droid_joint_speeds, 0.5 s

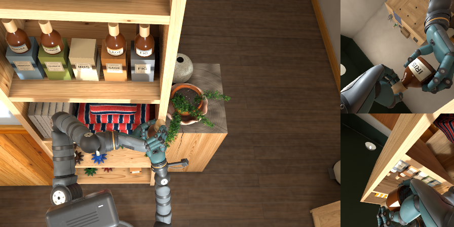R joints 40 -6 -33 108 -55 8 -87, 420 71 1476, 0 0 100, 42 91 0, 58, tips 12 14 125, 21 87 126, 4 88 125, -12 85 122, -27 87 110. L joints 123 48 -55 115 78 -65 -46, 414 74 1543, 100 -1 3, 0 100 8, 26, tips 12 -28 124, 20 -69 125, 4 -69 125, -12 -64 122, -28 -65 109. Torso joints 844. Camera 92 -175 2478, 37 24 -90, 69 -72 9

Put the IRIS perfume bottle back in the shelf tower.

[0.00, 0.00, 0.00, 0.00, 0.00, 0.00, 0.00, 0.55, 0.000, 0.000, 0.000, 0.000, 0.000, 0.000, 0.000, 0.000, 0.000, 0.000, 0.000, 0.000, 0.000, 0.000, 0.000, 0.05, -0.06, 0.01, -0.10, 0.04, -0.04, -0.05, 0.88, 0.004, -0.001, -0.002, 0.000, 0.000, 0.000, 0.000, 0.000, 0.000, 0.000, 0.000, 0.000, 0.000, 0.000, 0.000, 0.000]
